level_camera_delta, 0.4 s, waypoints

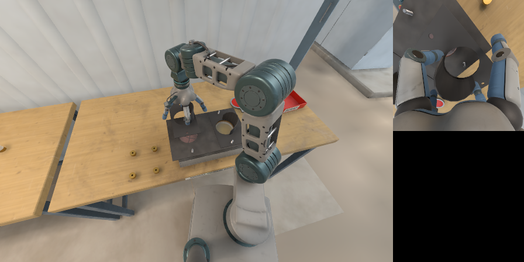R -54 501 450, 0 100 -1, -24 1 97, 96, tips 0 -56 157, 98 0 156, 0 59 158, -98 0 155. Base. Head 7 55. Camera 686, 0 82 57, 100 0 0

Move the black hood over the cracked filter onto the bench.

R469500592501500500486t500528494i501500500m500457488r500500500 B500500500 E500500
